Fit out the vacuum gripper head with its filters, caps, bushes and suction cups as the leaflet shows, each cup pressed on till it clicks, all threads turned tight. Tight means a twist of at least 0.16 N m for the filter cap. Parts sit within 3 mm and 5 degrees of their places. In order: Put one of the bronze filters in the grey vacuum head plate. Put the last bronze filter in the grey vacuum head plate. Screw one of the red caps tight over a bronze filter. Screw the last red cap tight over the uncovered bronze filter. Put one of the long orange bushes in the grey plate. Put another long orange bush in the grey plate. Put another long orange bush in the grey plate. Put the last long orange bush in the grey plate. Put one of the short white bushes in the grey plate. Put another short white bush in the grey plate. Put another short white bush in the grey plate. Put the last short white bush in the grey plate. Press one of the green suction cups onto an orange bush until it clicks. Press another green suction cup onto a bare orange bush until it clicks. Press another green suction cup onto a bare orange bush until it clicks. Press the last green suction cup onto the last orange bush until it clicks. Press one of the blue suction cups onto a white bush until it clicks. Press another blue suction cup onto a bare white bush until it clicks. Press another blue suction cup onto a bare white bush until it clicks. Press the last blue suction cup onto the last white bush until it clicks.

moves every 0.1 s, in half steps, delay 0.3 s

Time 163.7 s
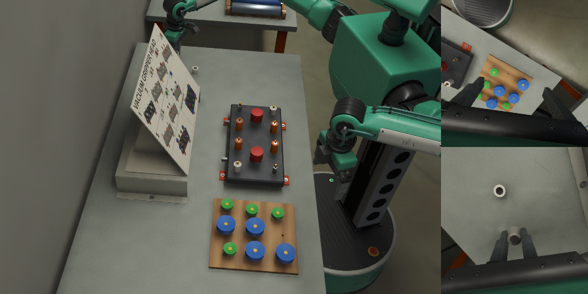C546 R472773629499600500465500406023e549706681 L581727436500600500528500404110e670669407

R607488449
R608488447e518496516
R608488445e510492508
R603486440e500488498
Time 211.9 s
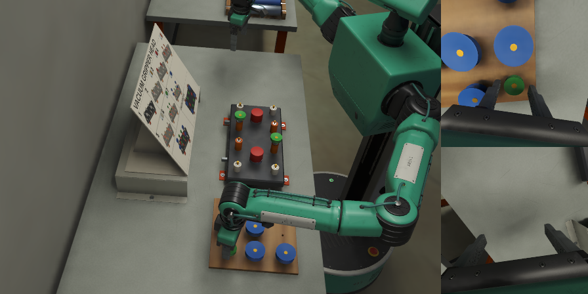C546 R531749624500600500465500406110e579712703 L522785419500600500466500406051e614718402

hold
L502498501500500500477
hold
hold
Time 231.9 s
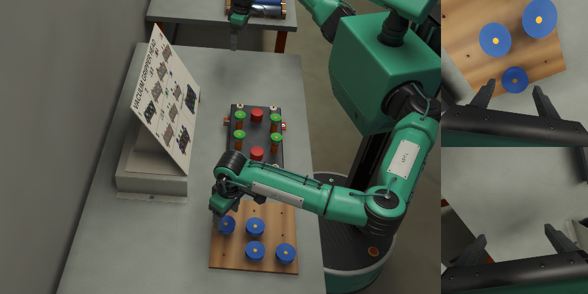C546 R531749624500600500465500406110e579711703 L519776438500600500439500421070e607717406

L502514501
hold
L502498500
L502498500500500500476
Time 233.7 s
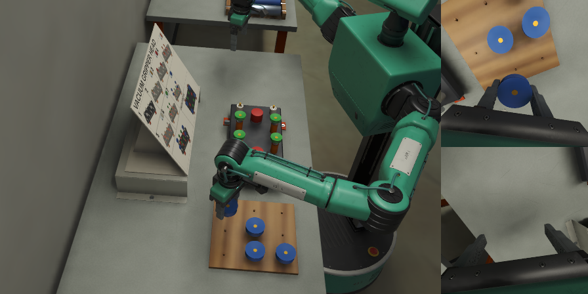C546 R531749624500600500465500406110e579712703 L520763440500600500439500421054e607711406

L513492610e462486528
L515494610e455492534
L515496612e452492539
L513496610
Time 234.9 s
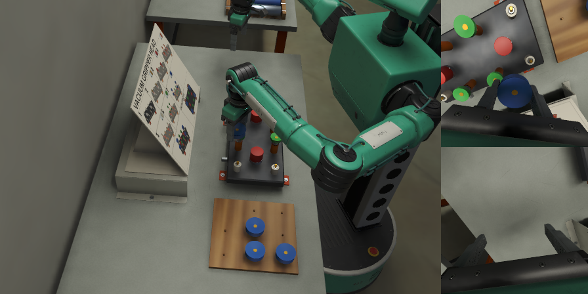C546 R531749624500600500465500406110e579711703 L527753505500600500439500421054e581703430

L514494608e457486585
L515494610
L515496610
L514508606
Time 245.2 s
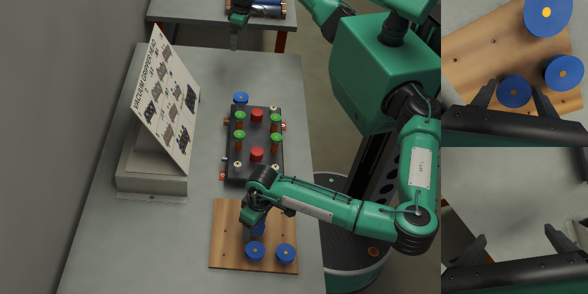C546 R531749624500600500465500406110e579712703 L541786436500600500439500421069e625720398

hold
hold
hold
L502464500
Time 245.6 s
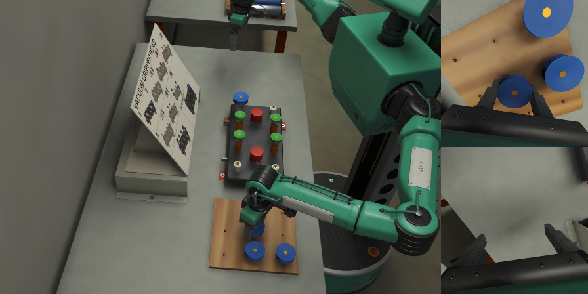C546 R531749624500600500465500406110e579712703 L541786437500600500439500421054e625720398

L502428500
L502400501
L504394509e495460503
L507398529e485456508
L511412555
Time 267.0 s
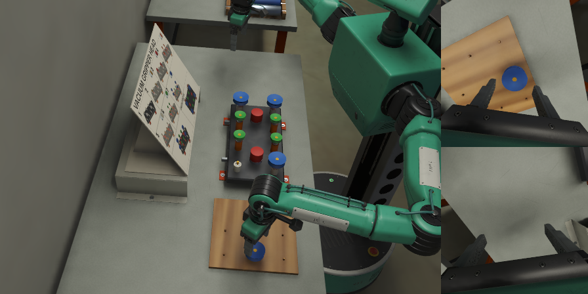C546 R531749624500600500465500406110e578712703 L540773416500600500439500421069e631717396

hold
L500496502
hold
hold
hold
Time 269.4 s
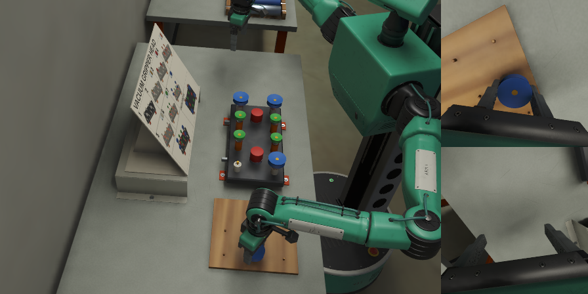C546 R531749624500600500465500406110e578712703 L540786417500600500439500421054e630722396

L486462602e452486516
L485464605e447484519
L485466607
L485468609
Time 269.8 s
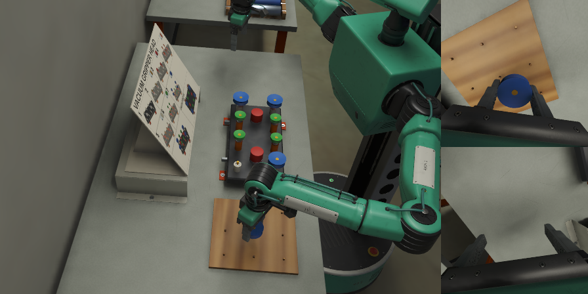C546 R531749624500600500465500406110e579711703 L537773433500600499439499421054e623717398

L487468606
L487468606
L487468606e433480539
L485470607e432478543
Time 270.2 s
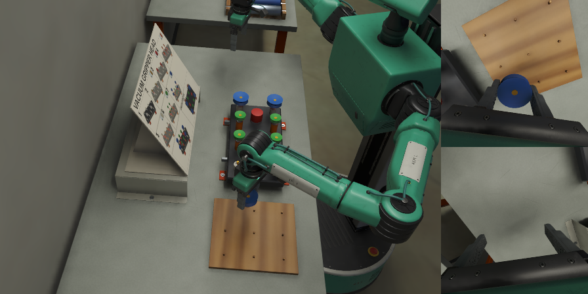C546 R531749624500600500465500406110e579711703 L534768453500600499439500421054e614715402

L485470607e430478550
L486476602
L491494580
L494510553
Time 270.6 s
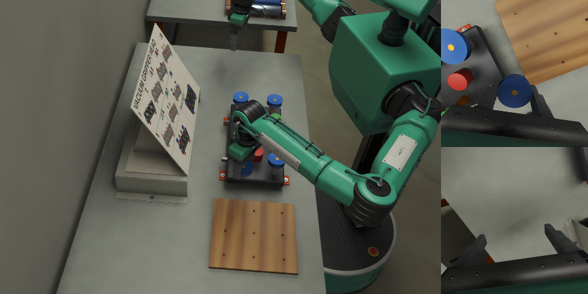C546 R531749624500600500465500406110e579711703 L531761475500600500439500421054e601711410

L499512523
hold
L503500497
hold
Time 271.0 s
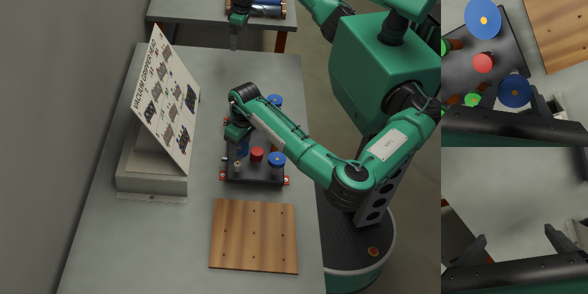C546 R531749625500600500465500406110e579711703 L529761490500600500439500421054e590710419

hold
L502498500
hold
L503498497
hold
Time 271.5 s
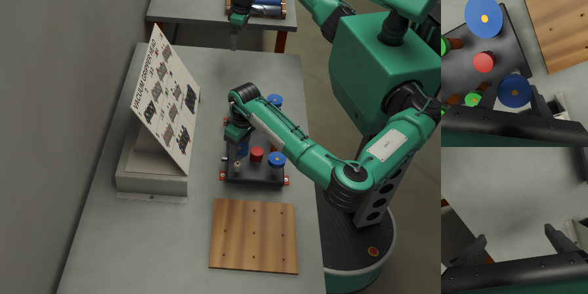C546 R531749624500600500465500406110e579711703 L529762490500600500439500421054e589710419

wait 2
L501508498
L499516496
L499518496
L501514498
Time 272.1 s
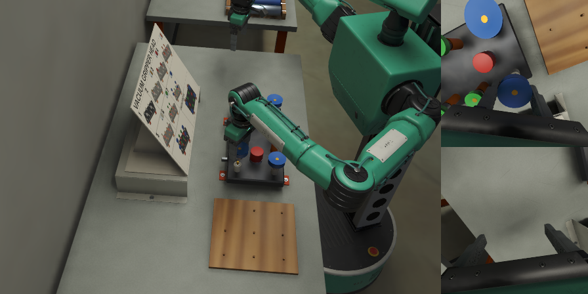C546 R531749624500600500465500406110e579711703 L529761490500600500439500421054e589710419

L503512497
L504512499
L502510500
L502508500
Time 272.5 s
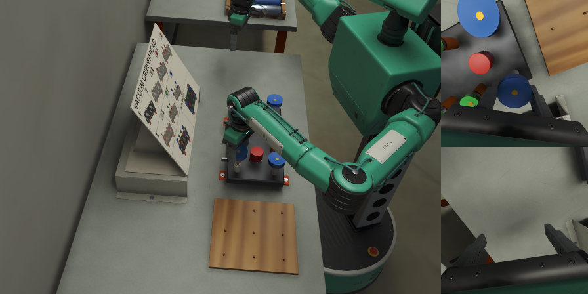C546 R531749624500600500465500406110e579711703 L529765490500600500439500421054e589712419

hold
hold
hold
L502508500
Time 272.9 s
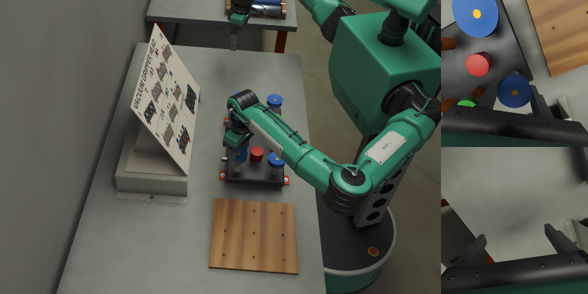C546 R531749624500600500465500406110e579711703 L529767490500600500439500421054e589714419

L502516500
L501520498
L501518498
L501522498
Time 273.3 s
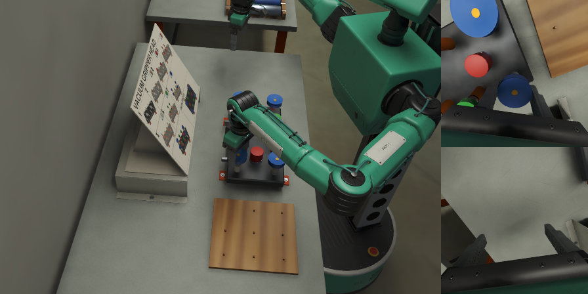C546 R531749624500600500465500406110e579711703 L529769490500600500439500421054e589715419

L501522498500500500500
L502514500
L502506500
L502500500
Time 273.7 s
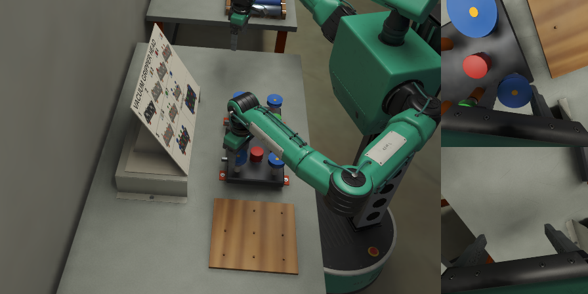C546 R531749624500600500465500406110e578711703 L529769490499600500439500421054e589715419

L502494500
hold
hold
L502498500
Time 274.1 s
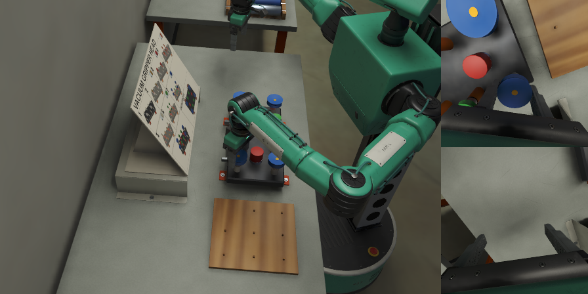C546 R531749624500600500465500406110e578711703 L529769490499600500439500421054e589715419

hold
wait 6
L502498500500500500515
hold
hold
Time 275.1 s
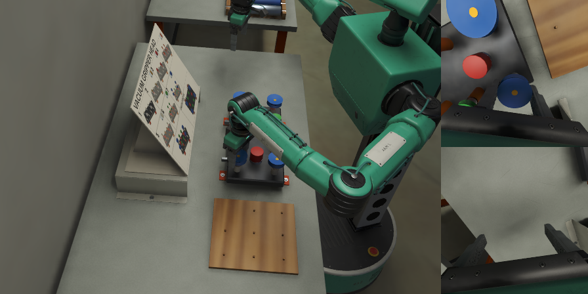C546 R531749624500600500465500406110e579711703 L529769490500600500439500421054e590715419

hold
L504490499
L511456502500496500500
L520420507500490500540
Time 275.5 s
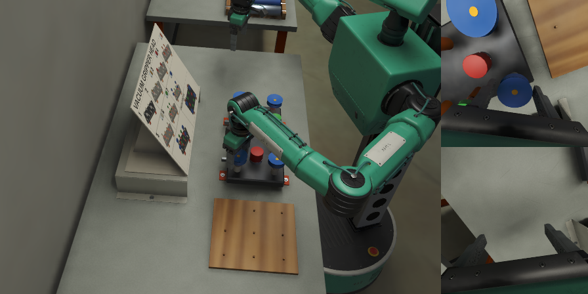C546 R531749624500600500465500406110e579711703 L529769490500600500439500421069e589715419

L537400516500480500540
L551400523500474500540e507446502
L560400526500470500500e511442502
L562400528500470500500e510440506
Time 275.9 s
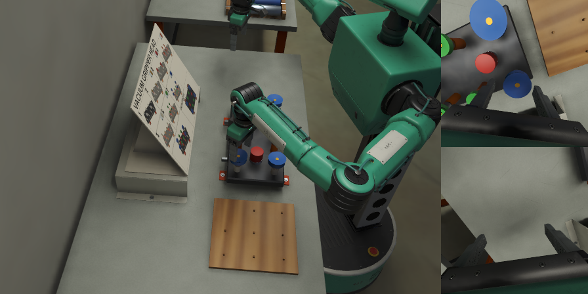C546 R531749624500600500465500406110e579711703 L531759491500600500443500418081e590711419

L562402528500470500500
L562410528500472500500
L553440524500476500500
L537474516502484500500
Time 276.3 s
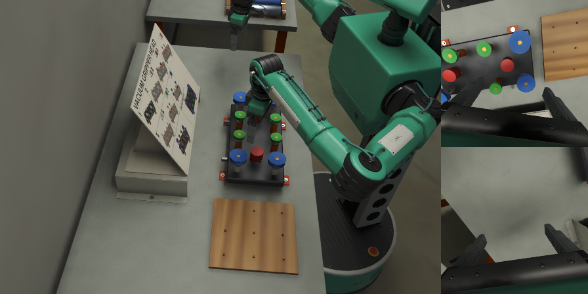C546 R531749624500600500465500406110e579711703 L543738496499600500462500408110e592700419

L520494507501492498500
hold
hold
hold
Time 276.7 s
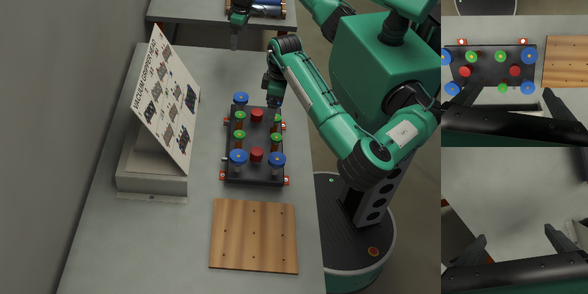C546 R531749625500600500465500406110e579711703 L552728501499600500476500403110e594691420

hold
hold
hold
hold
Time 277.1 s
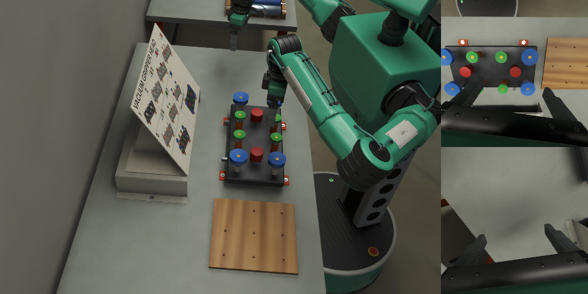C546 R531749624500600500465500406110e579711703 L552728501500600500476500403110e594691420

hold
hold
hold
hold
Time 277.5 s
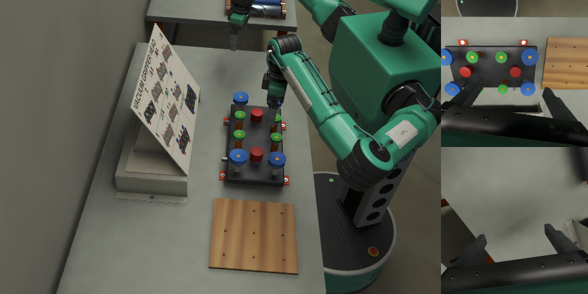C546 R531749624500600500465500406110e579711703 L552728501500600500476500403110e594691420

hold
hold
hold
hold
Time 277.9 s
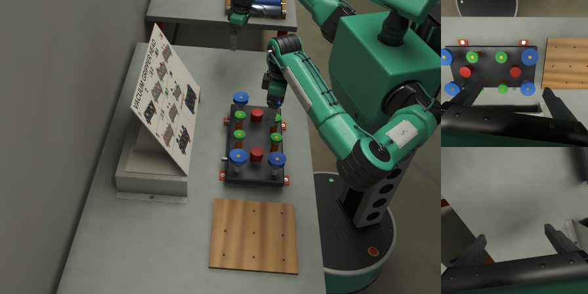C546 R531749624500600500465500406110e579711703 L552728501500600500476500403110e594691420

done
